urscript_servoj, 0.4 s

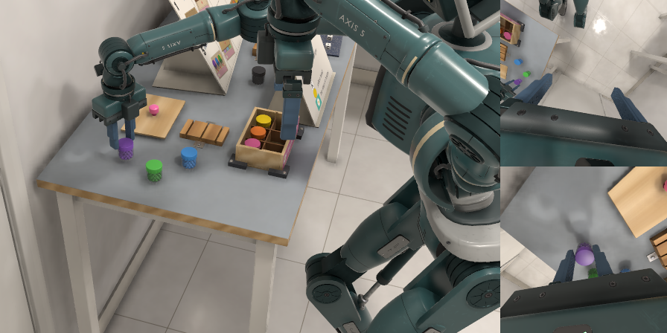R joints 88 10 -106 31 -77 79 64, 644 -182 62, 1 0 -100, -70 -71 0, 33. L joints -20 138 56 98 139 -103 46, 352 223 440, 0 0 -100, 0 100 0, 110. Torso joints 364. Base. Camera 470 1058 1024, -7 -77 -64, -100 4 5
servoj([1.5274, 0.1771, -1.8525, 0.5420, -1.3466, 1.3788, 1.1254]) # right
rq_move(177) # right
servoj([-0.3481, 2.4146, 0.9795, 1.7030, 2.4346, -1.8053, 0.8088]) # left
rq_move(0) # left
set_torso([0.364])
set_base([0.000, 0.000, 0.0000])

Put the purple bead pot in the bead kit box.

servoj([1.6565, 0.2754, -1.8471, 0.9028, -1.3528, 1.4198, 1.3753]) # right
rq_move(255) # right
set_base([0.000, 0.000, 0.0005])
